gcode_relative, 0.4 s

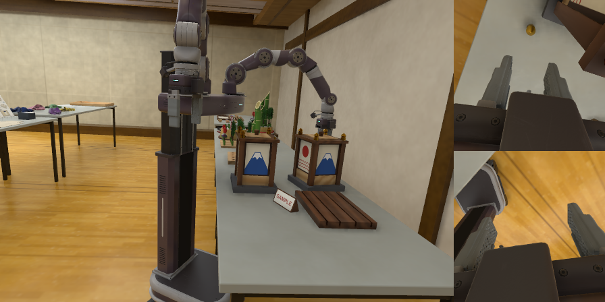R 240 -499 349, 0 0 -100, 0 -100 0, 94. L 504 400 195, 0 0 -100, -64 -77 0, 43. Base. Camera 687 -1143 443, -43 88 -22, 89 45 5

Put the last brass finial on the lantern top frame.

T1 G91 G1 X-0.3 Y0.1 Z0.1
T2 G91 G1 X-0.2 Y0.1 Z-7.3
